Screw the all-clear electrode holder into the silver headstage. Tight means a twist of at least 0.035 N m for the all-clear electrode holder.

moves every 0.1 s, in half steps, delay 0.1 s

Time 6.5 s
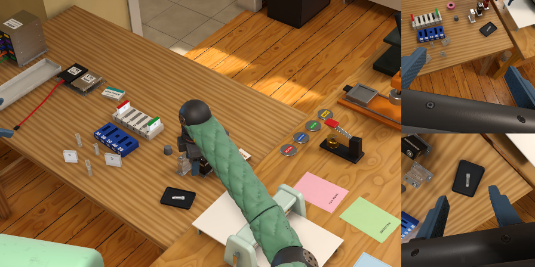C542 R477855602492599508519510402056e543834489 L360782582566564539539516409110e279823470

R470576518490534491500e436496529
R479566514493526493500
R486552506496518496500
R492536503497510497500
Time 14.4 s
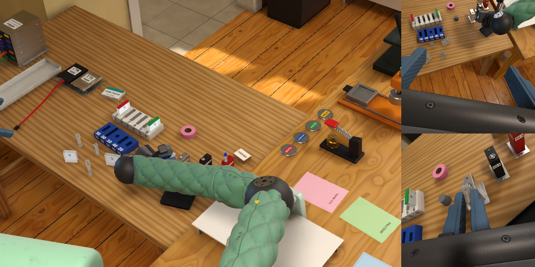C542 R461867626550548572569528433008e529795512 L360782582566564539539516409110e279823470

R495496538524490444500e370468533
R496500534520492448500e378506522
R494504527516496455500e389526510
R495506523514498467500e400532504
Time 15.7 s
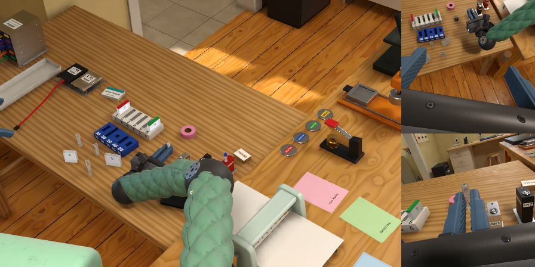C542 R459868638557500582582501443008e494786520 L361782582566564539539516409110e279823470

L501496496
hold
hold
hold
R514498496
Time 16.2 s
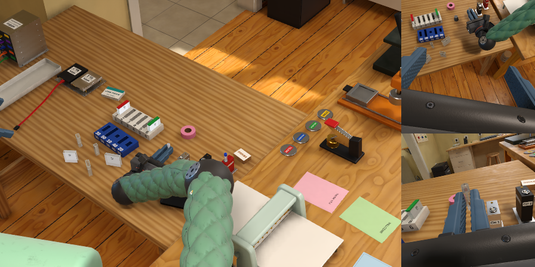C542 R459869638557500582582501443008e494786520 L360782582566564539539516409110e279823470

R527500494
R538504494500500497500 L504496498
R538506494e497518497
R529508494
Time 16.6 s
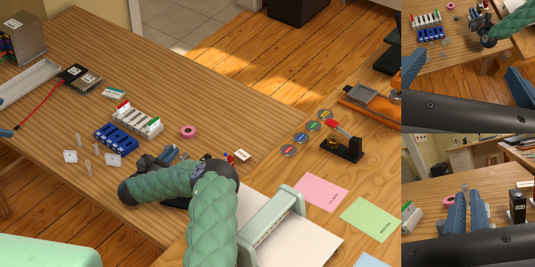C542 R464870637557500582582499443008e498786519 L361782582566564539539516409110e279823470

R520508496
R511508497 L500496497
R507506495
hold
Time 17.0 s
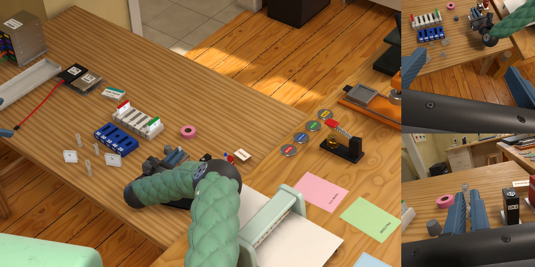C542 R467872637557499582582499443008e499786519 L360782582566564539539516409110e279823470

R503498497
hold
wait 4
R500494497
hold
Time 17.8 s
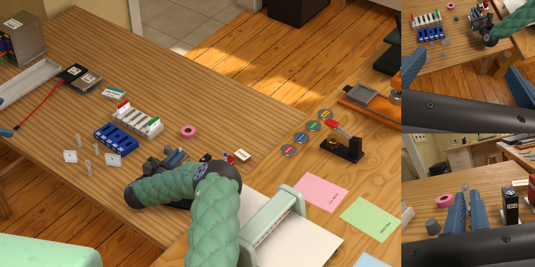C542 R468873637557499582582499443008e499787519 L361782582566564539539516409110e279823470

hold
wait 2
R504498498
R504500498
R503502497
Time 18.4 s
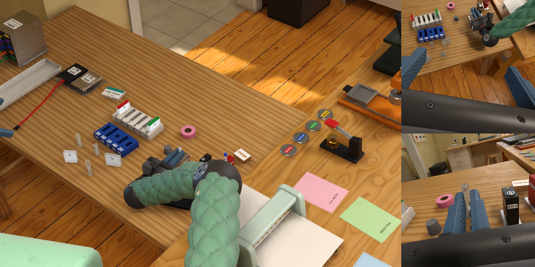C542 R468872637557499582582499443008e499787519 L360782582566564539539516409110e279823470

hold
R501500499
R501500499
R503502497
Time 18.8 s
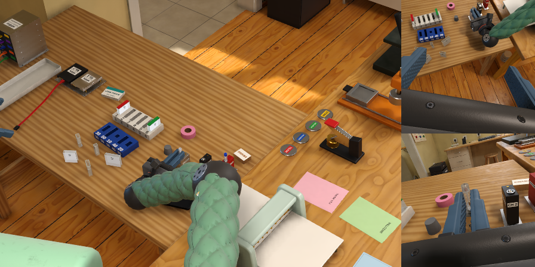C542 R467873637557499582582499443008e499788519 L361782582566564539539516409110e279823470

R503502497
hold
hold
R501498499
hold
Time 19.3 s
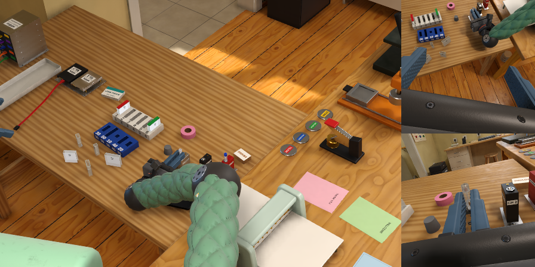C542 R468874637557499582582499443008e498789519 L361782582566564539539516409110e279823470

R501500496
hold
hold
R501496496500500500515
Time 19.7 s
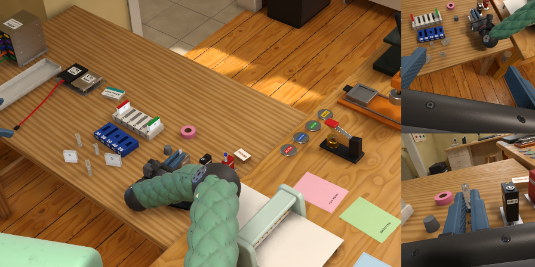C542 R468875637557500582582500443008e498789519 L361782582566564539539516409110e279823470

hold
L503496497
hold
R504496498499498501500
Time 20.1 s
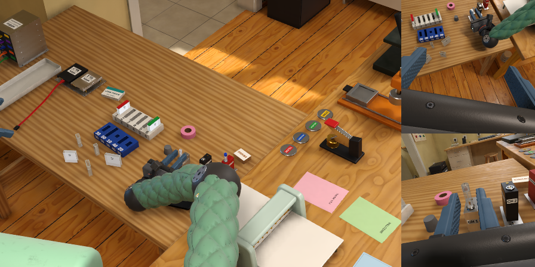C542 R467875637557499582582499443023e498789519 L361782582566564539539516409110e279823470

R501496499486488509500
R501498499471476517500
R501496496457464523500e576432499
R501496493446456524500
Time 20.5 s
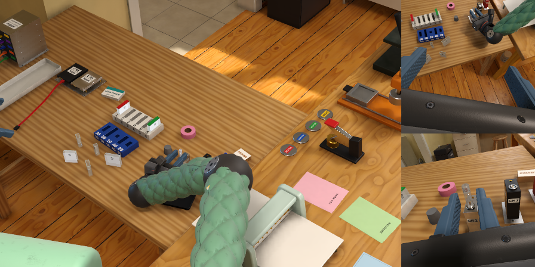C542 R467875637546516587588499453023e506782519 L361782582566564539538515409110e280823470

R501494490440454521500e598444484
R501496490440454519500e605484474
R501496493445458513500e568488481
R501496496455464508500
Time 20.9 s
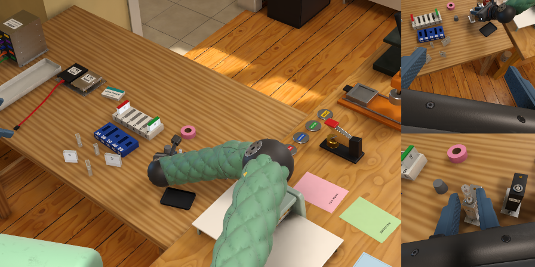C542 R467875635514556582599499484023e528768516 L360782582566564539539516409110e279823470

R498492496461468505500e494472503
R500494494463472502500e496494502 L498498496
R503492494465474500500e496516502 L501496496
R504496493466474499500e487526505 Le512506511
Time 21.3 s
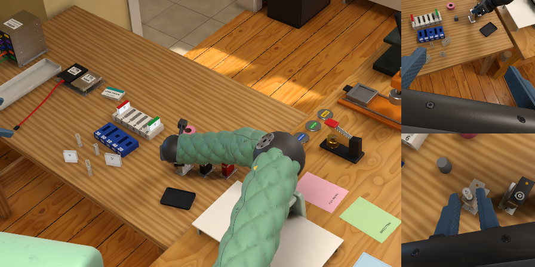C542 R467874635497577564600499506023e534761514 L360783582566564539538516409110e279823470

R506494497467474497500
R503494497464472495500
R501494496460470491500e464578510
R501494493457466488500
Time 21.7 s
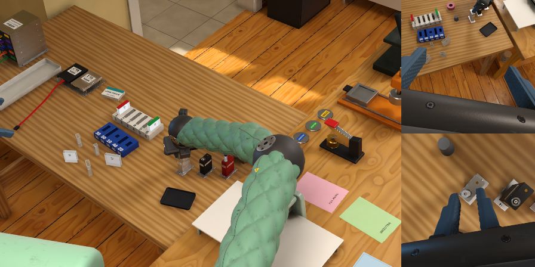C542 R468873635490590541597499525023e534764514 L361782582566564539539516409110e280823470

R505500491455464484500
R504494496458464481500
R503494494459462479500
R501492496472448483500
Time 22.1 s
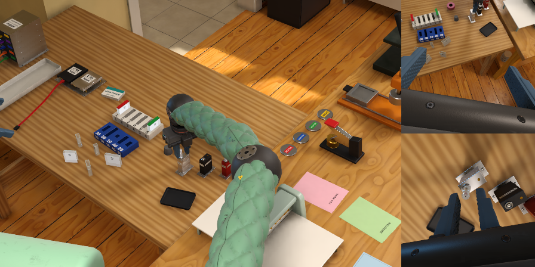C542 R468873635495600509587500550023e521774517 L361782582566564539539516409110e279823470

R503496497490432491500
R507496498500420497500
R507496498501418499500
R503498500500420500500 L506496497
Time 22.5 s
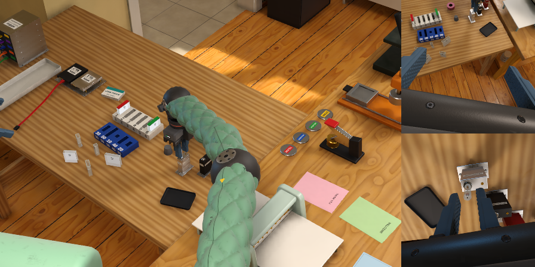C542 R468873635500600500545501589023e510779519 L361782582566564539539516409110e279823470

R497498500500420500500
R496500499500418500500 L500498500
R496498499503418500500
R498496496503430500500
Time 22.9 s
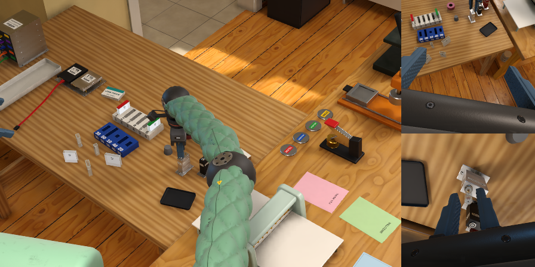C542 R467874636500600499495501600023e507781519 L360783582566564539539515409110e280823470

R503494494500444500500
R503494494500466500500
R501496496
hold
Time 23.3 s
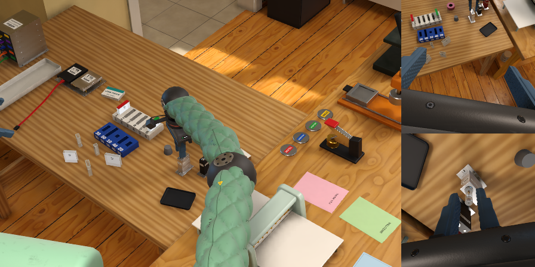C542 R467873636500600500461500592023e507781519 L361782582566564539538516409110e280823470

R500496494
hold
R503494494500500500497
hold
hold
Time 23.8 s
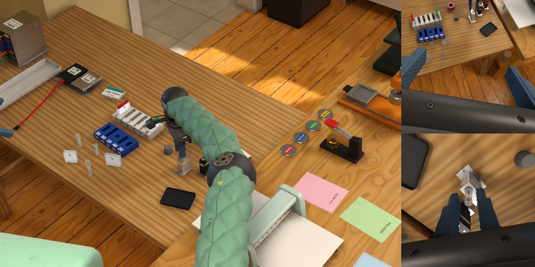C542 R467874636500600499461500592023e507781519 L360782582566564539539516409110e279823470

hold
R501496496500500500497
hold
R503496494500500500497
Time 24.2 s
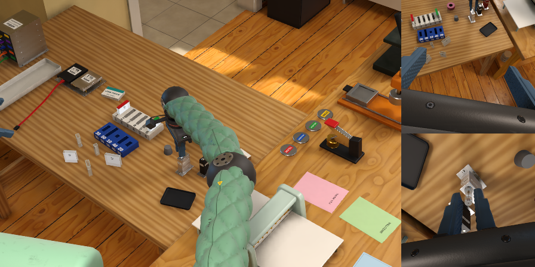C542 R467873636500600499461501592017e507781519 L361782582566564539539516409110e280823470

hold
R503496494500500500497
hold
R503496494501500501497
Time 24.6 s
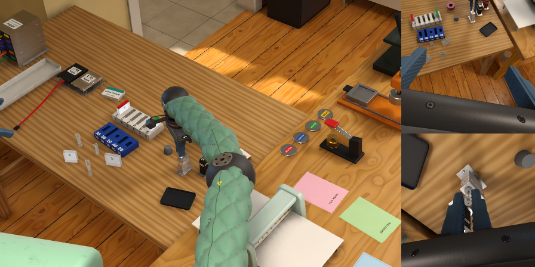C542 R467874636500600499461501592011e507782519 L361782582566564539539516409110e280823470

hold
R503496494501502499500
R503496494500538497500
R503496494500582500497
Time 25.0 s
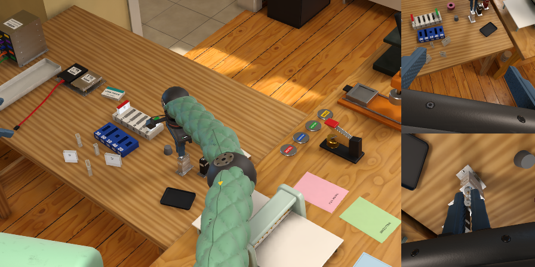C542 R467874636500600500461500592009e507781519 L361782582566564539539516409110e279823470

R503496494500606500507
R503496494500612500500
R503496494501614499507
R503496494500612500500
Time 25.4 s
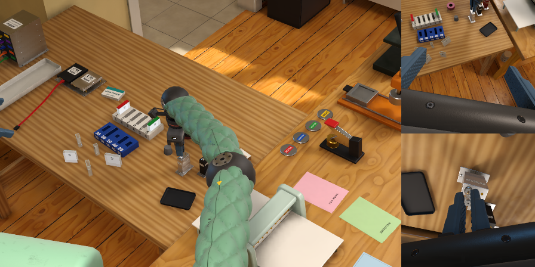C542 R467874636500600499529501596009e507781519 L361782582566564539539516409110e280823470

R503496494499614499500
R503496494499612499500
R501496493501614499500e448516504
R503496494500614500500
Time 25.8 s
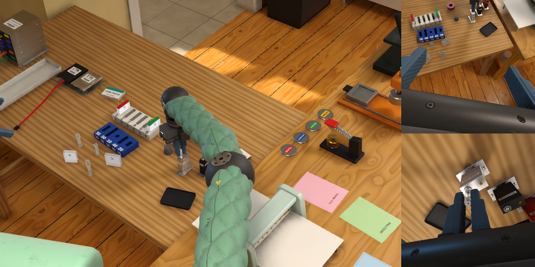C542 R467874636500600499590500543009e506781519 L361782582566564539539516409110e280823470

R503496494499614499500
R501496493499614499500
R501496493501612499500
R501496493500610500500
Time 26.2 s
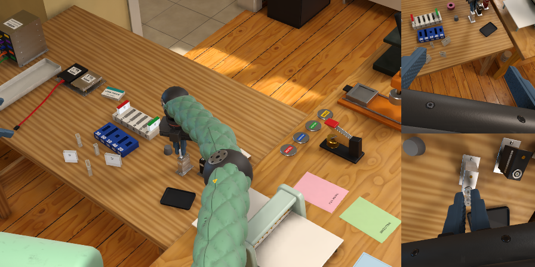C542 R467874636500600499592500462009e505779520 L361782582566564539539516409110e279823470

R501496493500614500500
R501496493500614500500
R501496493500612500500
R501496493500612500500
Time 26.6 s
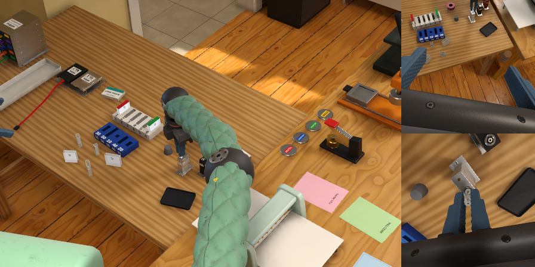C542 R467874636500600500535500406009e506778520 L361782582566564539539516409110e279823470

R501496493499614499500
R501496493499610501500
R501496493499574501500
R503496494500532500500
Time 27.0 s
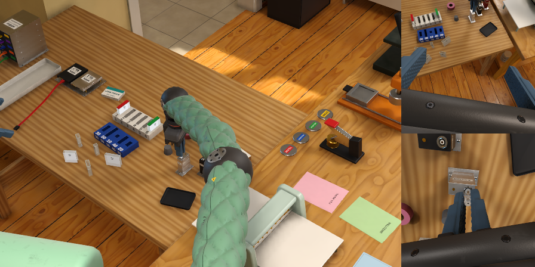C542 R467874636500600500456500410009e506777520 L361782582566564539539516409110e279823470

hold
hold
R500496494500500500510
hold
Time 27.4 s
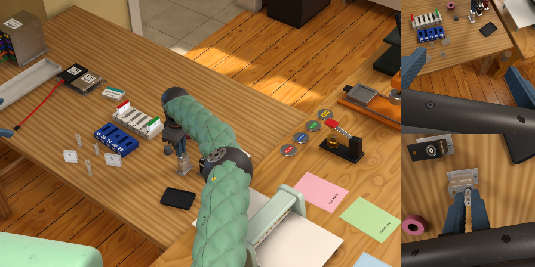C542 R467874636500600500444500417009e505777520 L360782582566564539539516409110e279823470

R503496494
hold
R504494496500498500500
R503494494500466500500
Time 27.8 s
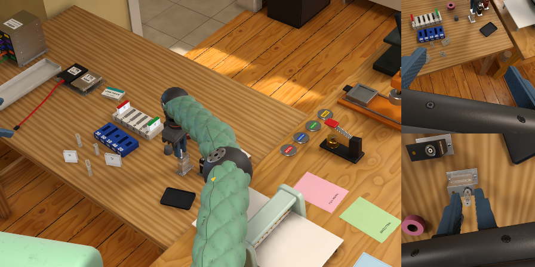C542 R467874636500600500444500417019e505777520 L361782582566564539539516409110e279823470

R503496494500424500500
R503496494500400500500
R503496494501396501500
R501496496501396501500
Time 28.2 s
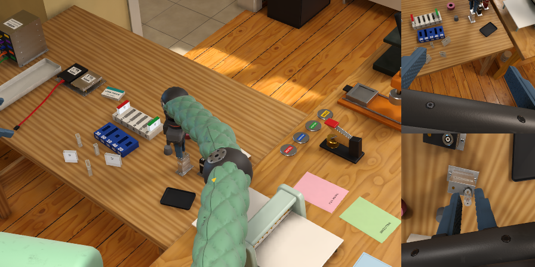C542 R467874636500600499486499401019e505778520 L361782582566564539539516409110e279823470

R504496496500396500500
R501496496500396500500e445530501
R503496494500396500500
R500494494501396501500
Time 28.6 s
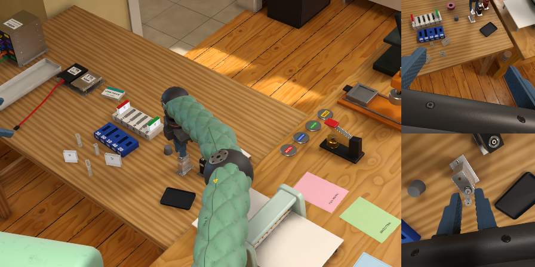C542 R467874636500600499559499419019e505779520 L361782582566564539539516409110e279823470

R503494494501394501500
R505496494500394500500
R503496494500394500500
R500496494500394500500
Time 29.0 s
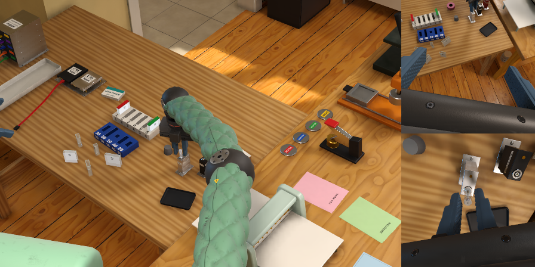C542 R467874636500600499598500483019e506779520 L361782582566564539539516409110e279823470

R503496494500396500500
R503496494501396501500
R503496494501394501500
R504496496500396500500
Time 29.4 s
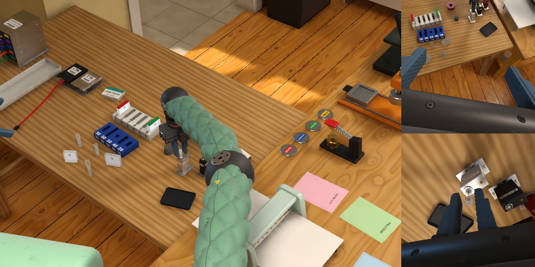C542 R467874636500600499582500557019e507780519 L360782582566564539539516409110e280823470

R501494496500396500500
R500494494500396500500
R503496494501396501500
R501496496501396501500
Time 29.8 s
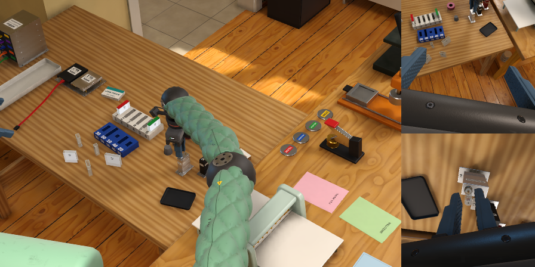C542 R467874636500600499520501598019e507781519 L361782582566564539539516409110e280823470

R504494496500396500500
R500496494500394500500
R503496494500394500500
R503496494500396500500
